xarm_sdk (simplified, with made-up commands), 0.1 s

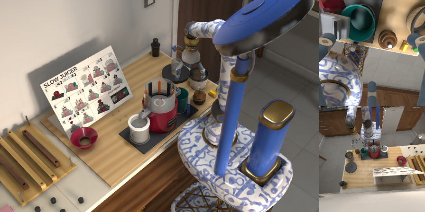R 358 -117 235, -1 1 -100, -30 -95 -1, 122, tips 0 -70 147, 59 34 147, -59 35 147. Base. Camera -516 971 1433, 49 -50 -72, -71 -71 0
arm.set_servo_cartesian([358.0, -117.4, 234.9, -179.4, 0.7, -17.3])
arm.set_gripper_position(730)
arm.move_thumb(0.0, -69.8, 146.8)
arm.move_index(59.4, 34.4, 147.2)
arm.move_middle(-59.3, 34.7, 147.0)
base.move(0.0, 0.0, 0.0)

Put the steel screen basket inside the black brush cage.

arm.set_servo_cartesian([367.9, -165.6, 201.7, -180.1, 0.4, -29.4])
arm.set_gripper_position(835)
arm.move_thumb(0.0, -78.8, 146.8)
arm.move_index(67.5, 38.5, 146.1)
arm.move_middle(-67.3, 38.7, 147.0)
